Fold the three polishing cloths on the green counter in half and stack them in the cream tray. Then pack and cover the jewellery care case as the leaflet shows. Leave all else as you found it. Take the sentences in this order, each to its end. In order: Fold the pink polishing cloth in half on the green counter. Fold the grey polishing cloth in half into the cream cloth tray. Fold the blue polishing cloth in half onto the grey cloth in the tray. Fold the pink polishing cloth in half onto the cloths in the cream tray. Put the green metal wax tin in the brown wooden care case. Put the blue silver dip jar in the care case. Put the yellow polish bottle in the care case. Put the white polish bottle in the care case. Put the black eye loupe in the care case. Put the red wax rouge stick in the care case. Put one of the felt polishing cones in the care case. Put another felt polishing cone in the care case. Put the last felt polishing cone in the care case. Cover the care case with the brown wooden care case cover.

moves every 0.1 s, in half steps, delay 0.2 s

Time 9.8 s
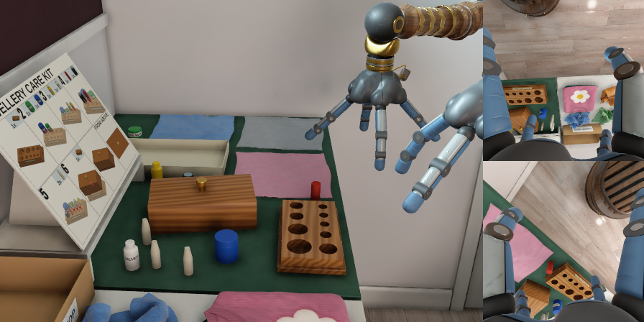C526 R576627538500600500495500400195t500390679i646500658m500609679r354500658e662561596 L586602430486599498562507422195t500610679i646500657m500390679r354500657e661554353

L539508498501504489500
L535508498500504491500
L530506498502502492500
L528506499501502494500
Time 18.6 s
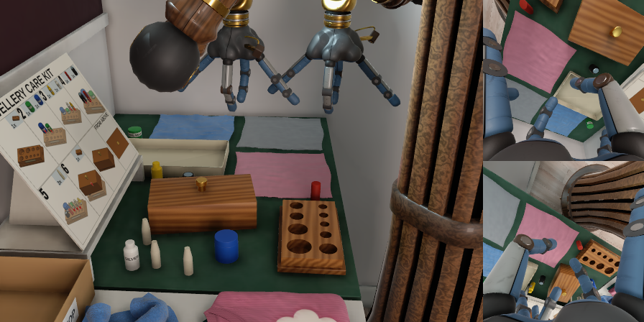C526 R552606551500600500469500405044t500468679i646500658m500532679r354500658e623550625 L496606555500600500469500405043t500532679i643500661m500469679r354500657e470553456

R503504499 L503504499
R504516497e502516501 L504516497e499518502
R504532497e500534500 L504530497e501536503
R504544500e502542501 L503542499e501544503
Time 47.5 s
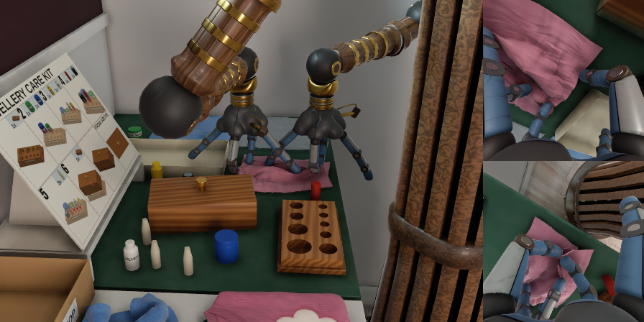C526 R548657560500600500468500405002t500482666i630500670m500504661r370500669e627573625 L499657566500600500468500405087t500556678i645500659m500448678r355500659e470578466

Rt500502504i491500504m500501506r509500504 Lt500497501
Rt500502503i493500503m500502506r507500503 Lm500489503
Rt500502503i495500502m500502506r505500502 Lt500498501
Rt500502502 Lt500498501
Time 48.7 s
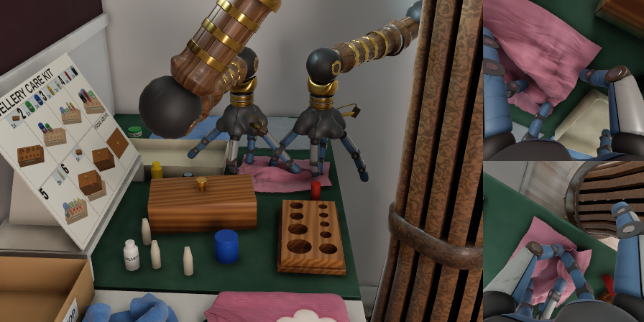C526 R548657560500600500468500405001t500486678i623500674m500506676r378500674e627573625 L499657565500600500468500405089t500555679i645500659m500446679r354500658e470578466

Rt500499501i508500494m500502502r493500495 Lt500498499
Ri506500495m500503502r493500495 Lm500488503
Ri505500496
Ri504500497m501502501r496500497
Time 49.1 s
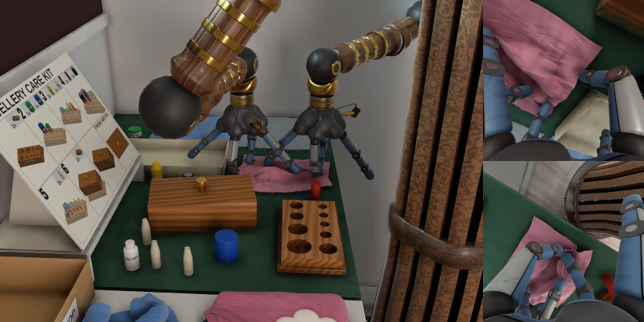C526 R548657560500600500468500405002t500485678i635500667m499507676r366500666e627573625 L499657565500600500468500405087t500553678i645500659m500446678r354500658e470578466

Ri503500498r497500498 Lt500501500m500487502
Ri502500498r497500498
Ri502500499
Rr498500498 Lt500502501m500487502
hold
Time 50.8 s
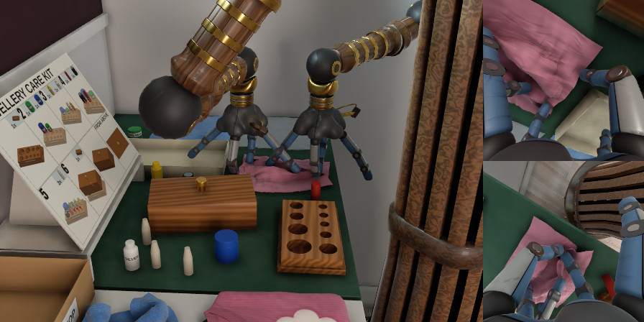C526 R548657560500600500468500405000t500487678i629500670m500506676r372500672e627573625 L499657566500600501468501405092t500556679i645500659m500444679r354500658e470578466

Ri492500504
Ri494500503
Ri495500502r495500497 Lt500501500
hold
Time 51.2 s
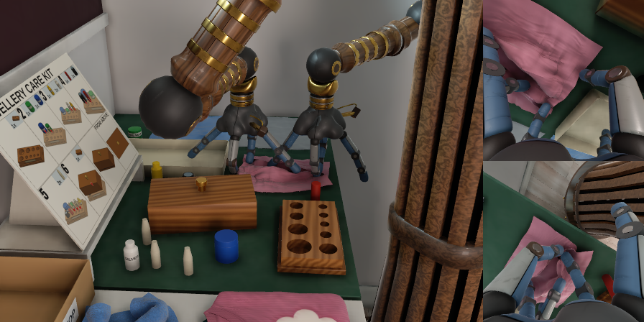C526 R548657560500600500468500405000t500487678i620500675m500506676r376500674e627573625 L499657566500600500468500405092t500556679i645500659m500444679r354500658e470578466

R503496499 L502502501m499491501
R503494499 L502500501
R502490501 L503494499
R502484501 L503486499m499494501
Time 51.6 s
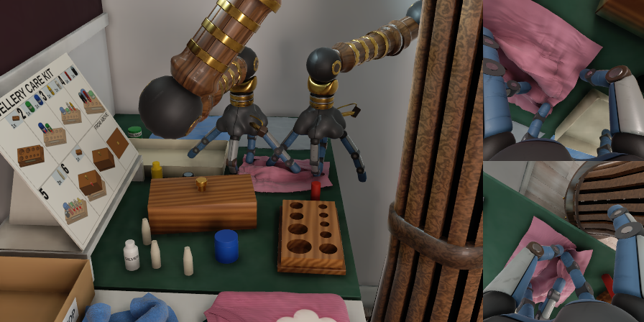C526 R548656559500600500468500405000t500487678i615500677m500506676r372500672e627573625 L499657566500600500468500405093t500556679i645500659m500443679r354500658e470578466

R503480499 L503480499m500501500
R504480497 L503480499t500499500m501506499
R504480497 L503480499m501507499
R503480499 L502478501
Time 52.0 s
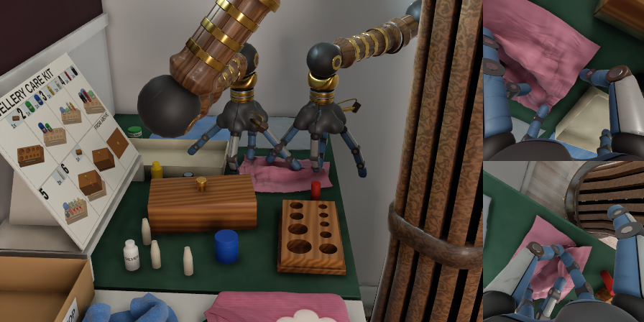C526 R548653560500600500468500405000t500487678i615500677m500506676r371500671e627572626 L499654566500600500468500405099t500556679i645500659m499437680r354500658e469578466

R500480500 L500478500m500503499
R501482498 L501480498
R503482499 L503482499
R503484499 L503484499
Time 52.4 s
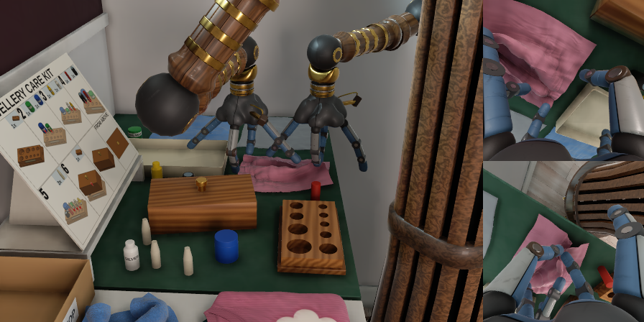C526 R548649560500600500468500405000t500487678i615500677m500506676r371500671e627571627 L499649566500600500468500405092t500555679i645500659m500444679r354500658e468577467

R503488499 L503488499
L503492499
R503496499
hold
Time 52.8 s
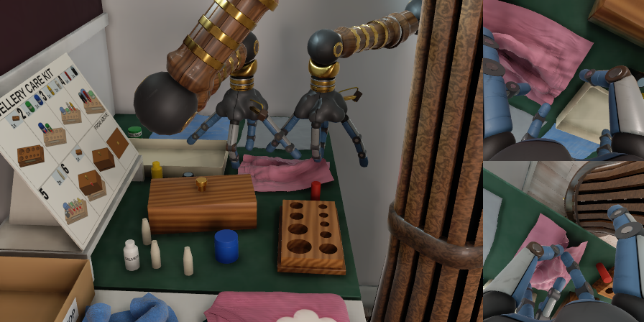C526 R548646560500600500468500405000t500487678i615500677m500506676r371500671e626571627 L499647566500600500468500405091t500555679i645500659m500444679r354500658e467576467

hold
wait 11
R502502501 L502498501t500503499m500497500
R503506504 L500496504t500509499m500491500
R503512506 L501492507t500514500m500486500
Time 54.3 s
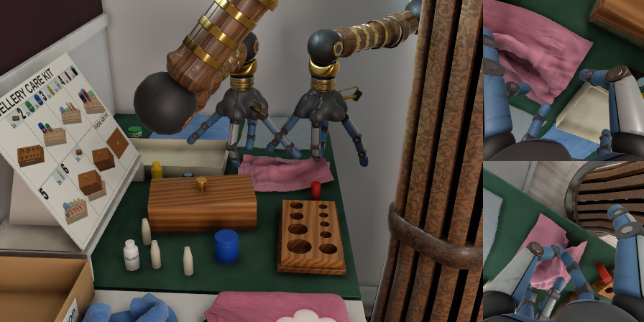C526 R548646560500600500468500405000t500487678i615500677m500506676r371500671e626571628 L499646566500600500468500405091t500555679i645500659m500444679r354500658e467576467

R504516509 L502490510t500513500m500487500
R505516512 L500490513
R507518513 L498490512
R505518512 L498490512
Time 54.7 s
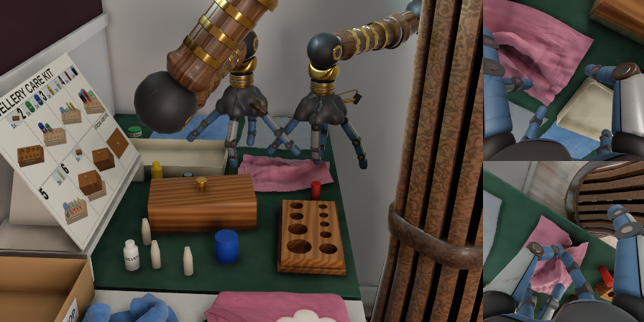C526 R548648561500600500468500405000t500487678i615500677m500506676r371500671e627571628 L499645567500600500468500405116t500568679i645500659m500432679r354500658e467576468

R505518512 L498490512
R506518510 L499490511
R506516510 L502490510
R504512509 L500492509
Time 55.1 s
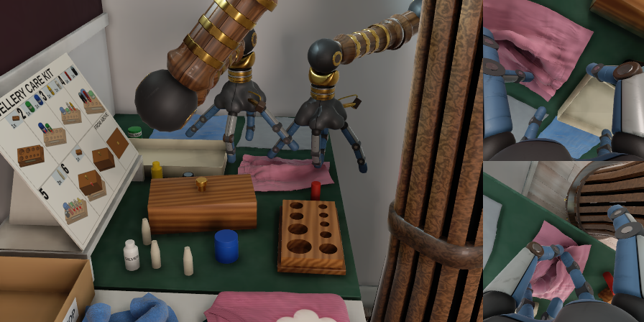C526 R549652564500600500468500405000t500487678i615500677m500506676r371500671e629570628 L498643570500600500468500405123t500571679i645500659m500429679r354500658e467577471

R503506504 L500494504
R502502501 L502498501
hold
L503498499
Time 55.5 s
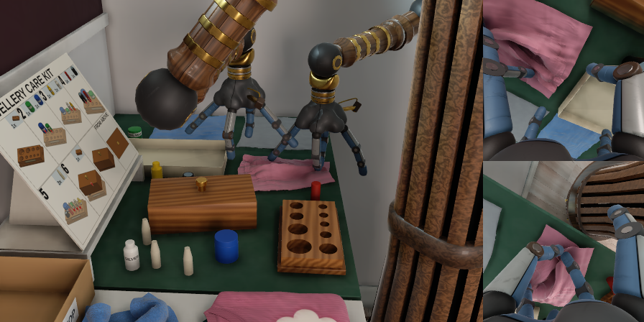C526 R550655566500600500468500405000t500487678i615500677m500506676r371500671e630570629 L498642572500600500468500405123t500571679i645500659m500429679r354500658e467577473

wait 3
Rt500515490i503500499m500479485r498500499
Rt500505496i514500493m500494494r495500496
Rt500493500i523500486m500512501r486500489
Rt500489502i522500486m500519503r487500490
Rt500487503i516500489m501521504
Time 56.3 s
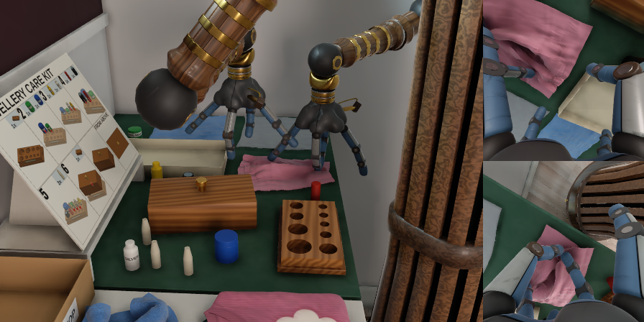C526 R549655566500600500468500405000t500487677i619500676m500506676r371500671e631570629 L498642572500600500468500405123t500571679i645500659m500429679r354500658e467577473

Rt500493502i510500492m501512503r493500494
Rt500498500i506500495m500504501r495500496
Rr495500496
hold
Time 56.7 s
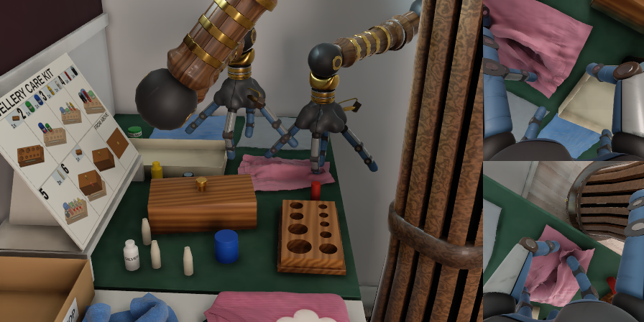C526 R549655566500600500468500405031t500475679i642500661m500525679r361500664e631570629 L498642572500600500468500405123t500571679i645500659m500429679r354500658e467577473

Ri501500499r495500496
hold
hold
Rr498500498
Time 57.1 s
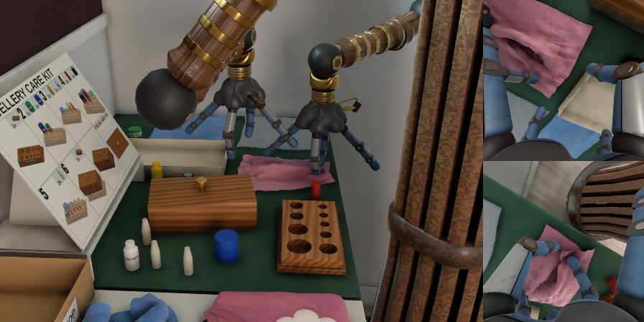C526 R549655566500600500468500405030t500475679i646500658m500525679r356500659e631570629 L498642572500600500468500405123t500571679i645500659m500429679r354500658e467577473

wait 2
R503492499t500494500m500506500 L503496504
R503484499t500489500m500511500 L503492508
R502470501t500484500m500516500 L502486514
R502456501t500483500m500518500 L503480520502498501500
R501450503500498500500t500482500m500519500 L504480527
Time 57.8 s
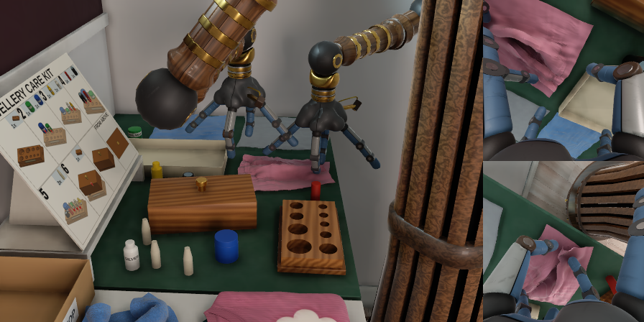C526 R550654566500600500468500405036t500472679i646500657m500527679r356500659e631570629 L498641573500600500468500405123t500571679i645500659m500429679r354500658e467577474

R502454505t500483500m500519500 L504482531500498500500
R503464508t500482500m500519500r498500498 L503488533
R503474508t500482500m500519500 L504494536i499498501
R502480510t500486500m500515500 L505498539i498497501
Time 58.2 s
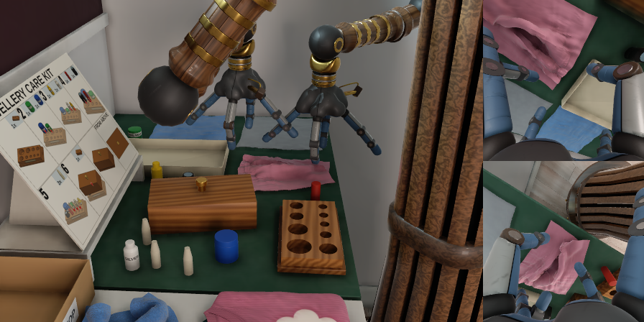C526 R549644567500600500469500405083t500448679i646500657m500551679r356499660e630567632 L498637579500600500469500405123t500571679i646501658m500429679r354500658e467577480

R503482513r495504496 L505500539i498496501
R502482517r495505495 L504500540
R501482523504492505500r494506494 L501502541i496494503
R502482530r496506495 L503506542
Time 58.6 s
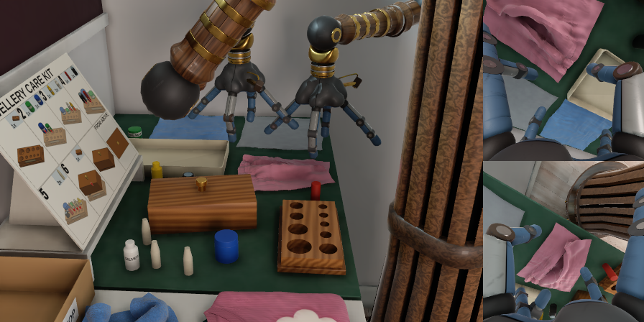C526 R550640571502600498466499406121t500429679i646500657m500570679r358496661e632565634 L499635586503600500466501406123t500572679i649505655m500429679r354500658e467577487

R502482535r493507493 L505508543i496493503
R501482541r493507493 L507506544i495492503
R502484548r492508493 L507504544i495491503
R502486553 L508504542i495491503
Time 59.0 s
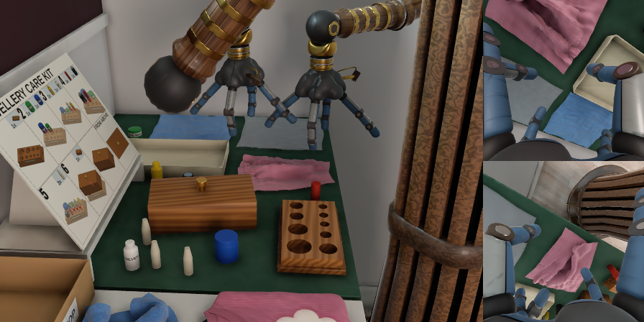C526 R551638579503600497466498406123t500429679i646500657m500571679r358497660e636561637 L499635595504600500466501406123t500572679i646505658m500429679r354500658e467577496

R504490558r494506495 L508504542i498491500
R505492564r497504497 L505502543i505493495
R504492570r499503498 L506502541501494507500i507496493
R504496567r501501500 L506500537i508498491
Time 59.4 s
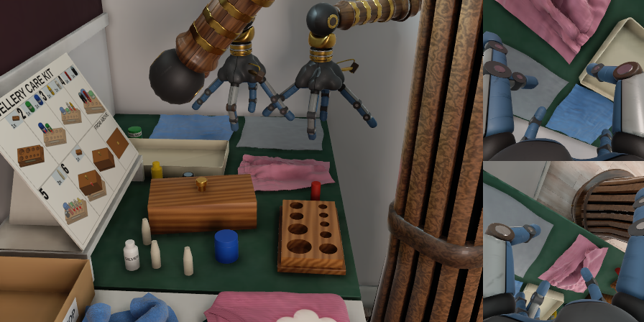C526 R551636592501600498467498406123t500429679i646500657m500571679r351502655e642556641 L500635604503600500467501405123t500572679i637498666m500429679r354500658e468576505

R501500498500500500500r499501499 L501498494500500500500i509498490
Rr496502497 Li509498490
R500500496r500499501 Li512502488
Rr504497504 Li505505497
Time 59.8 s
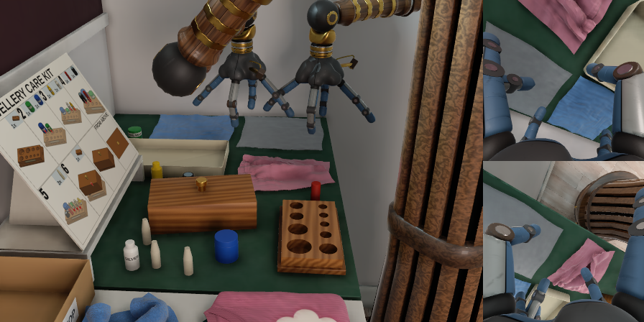C526 R552636597500600498467498406123t500428679i646500657m500571679r352503655e645553643 L500635609502600500467501406123t500572679i640495662m500429679r354500658e469574510

Rr504497504 Li508503494
Rr504497503 L499498497i502503499
Rr501499501e508522484 Li498502502
Re519544467 Li497502503
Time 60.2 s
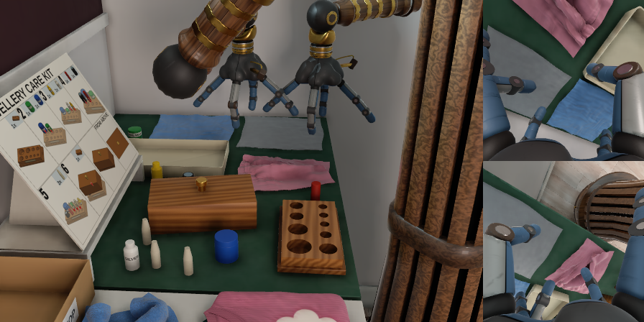C526 R552636597501600498468499405123t500428679i646500657m500571679r353501657e644553643 L500635608501600500468500405123t500572679i648498655m500429679r354500658e469575509

Re521552459
Re518552457 Li499500501
Re514550455
Re512548455
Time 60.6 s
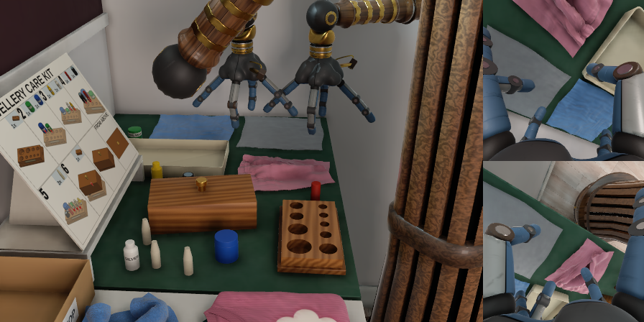C526 R552636597501600498468498405123t500428679i646500657m500571679r354500657e647561637 L500635608501600500468500405123t500572679i647500656m500429679r354500658e469575509

Re510546454
Re510546451
Re506544449
Re503542450
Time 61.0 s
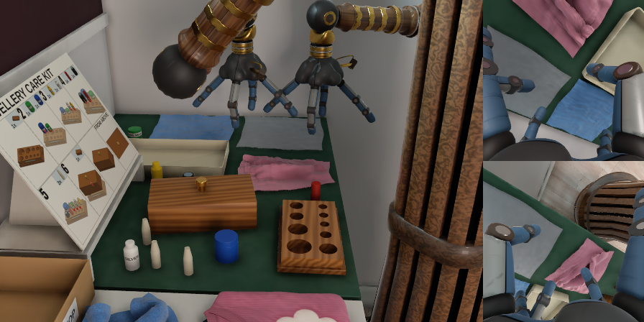C526 R552636597501600498468498405123t500428679i646500657m500571679r354500657e651571627 L500635608501600500469500405123t500572679i646500657m500429679r354500658e469575509

Re502540449
Re499538450
hold
Re497508489
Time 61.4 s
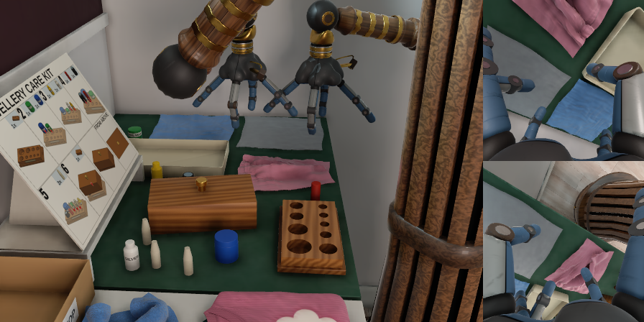C526 R552636597501600498468498405123t500428679i646500657m500571679r354500657e653581616 L500635608501600500468500405123t500572679i646500657m500429679r354500658e469575509

hold
hold
R501502503e501492512 L502500501
R503504508e501482525 L502504505
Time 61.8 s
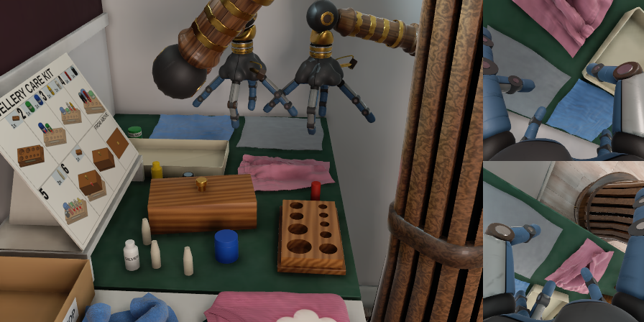C526 R551636597501600498468499405123t500428679i646500657m500571679r354500657e653584611 L500635608501600500468500405123t500572679i646500657m500429679r354500658e469575509

R502508517e504474536 L503508511
R503510529502498501500 L505512516
R503512533 L505514521
R505514534 L506516523502500501500
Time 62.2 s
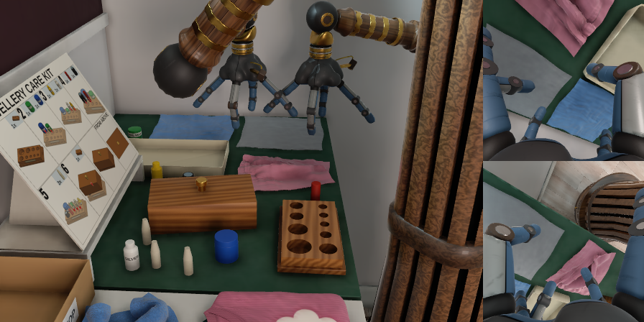C526 R552637599501600499468499405123t500428679i646500657m500571679r354500657e653580616 L500636610501600499468500405123t500572679i646500657m500429679r354500658e469575510

R505516534 L505516521502498501500
R504516536502498501500 L505516521
R504514536 L504514522
R504514536 L504514522
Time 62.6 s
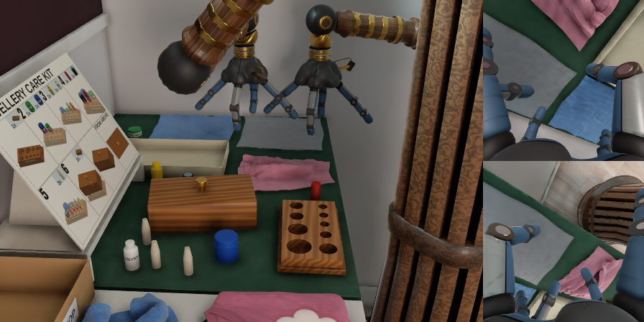C526 R552640607501600499469499405123t500428679i646500657m500571679r354500657e655578618 L501640615501600499469500405123t500572679i646500657m500429679r354500658e471574515

R503514533 L505514521502500501500
R501514528501500503500 L506514519
R502508519 L503510513
R503504511 L502504505
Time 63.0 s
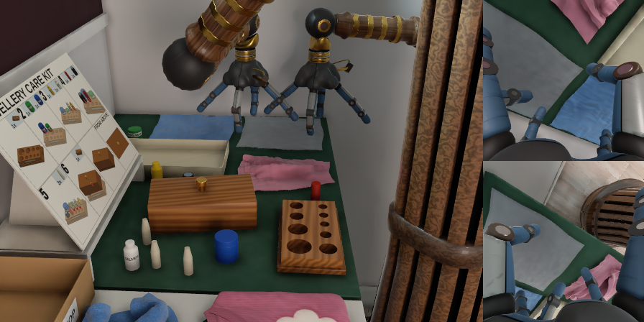C526 R553644615501600499470500405123t500428679i646500657m500571679r354500657e656576620 L502644620501600500469500405123t500572679i646500657m500429679r354500658e473574520

R503500504
L501498498
hold
hold
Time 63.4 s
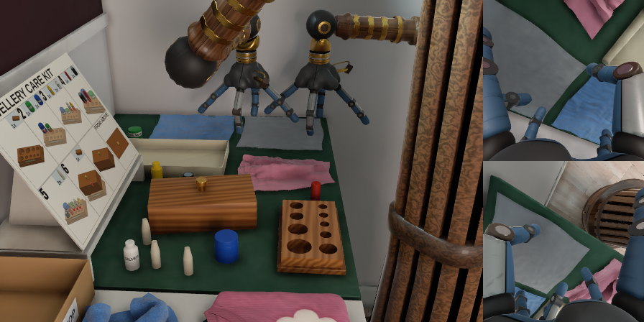C526 R553646619500600500470500405123t500428679i646500657m500571679r354500657e658576621 L502645622501600500469500405123t500572679i646500657m500429679r354500658e473574521

hold
hold
R499498497
hold
R499500497
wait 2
R501500503 L501502503
